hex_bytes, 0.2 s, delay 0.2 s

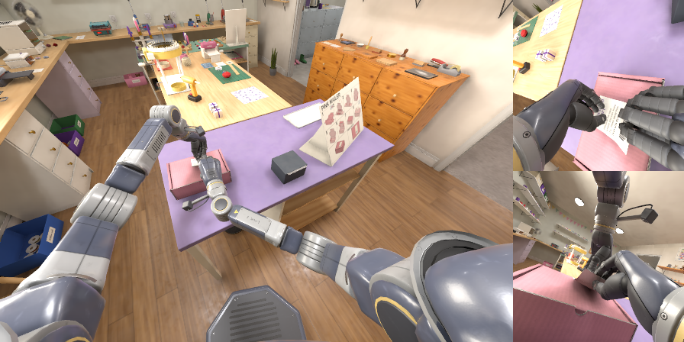R -220 512 471, -42 55 72, -12 -82 56, 0, tips 16 44 122, 22 53 125, 3 54 124, -13 50 121, -27 52 109. L -244 521 530, -7 97 -22, -34 -24 -91, 10, tips 15 -35 124, 21 -59 125, 4 -59 125, -12 -60 122, -28 -62 109. Base. Head -10 49. Camera 1428, 0 76 65, 100 0 0

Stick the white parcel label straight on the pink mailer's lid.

800800800800800800FFF8008008008008008008008008008008008008008008008057F9833800800800E50800800800800800800800800800800800800800800800800800800800800
